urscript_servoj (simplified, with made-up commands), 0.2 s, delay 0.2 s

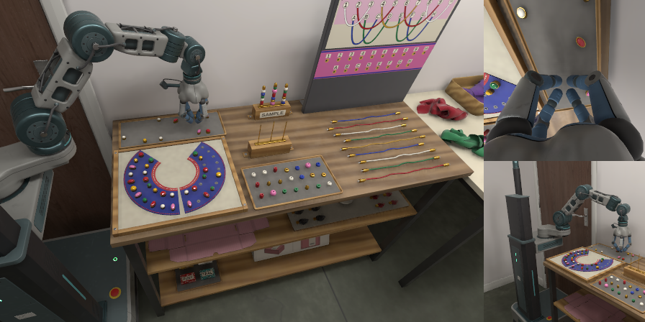R joints 71 0 37 81 0 63 -14, 258 -588 59, 0 0 -100, 53 -85 -1, 18, tips 0 -19 157, 19 0 158, 0 18 158, -18 0 157. Torso joints 541. Base. Camera -612 -480 787, 63 -23 -74, -26 -96 7
servoj([1.2458, 0.0004, 0.6411, 1.4123, 0.0011, 1.0934, -0.2387])
rq_move(226)
set_thumb([0.000, -0.019, 0.157])
set_index([0.019, 0.000, 0.158])
set_middle([0.000, 0.018, 0.158])
set_ring([-0.018, 0.000, 0.157])
set_torso([0.541])
set_base([0.000, 0.000, 0.0000])

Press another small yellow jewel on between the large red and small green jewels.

servoj([1.2034, -0.0408, 0.7430, 1.2995, -0.0098, 1.0967, -0.3319])
rq_move(225)
set_middle([0.000, 0.019, 0.158])
set_base([0.000, 0.000, 0.0001])
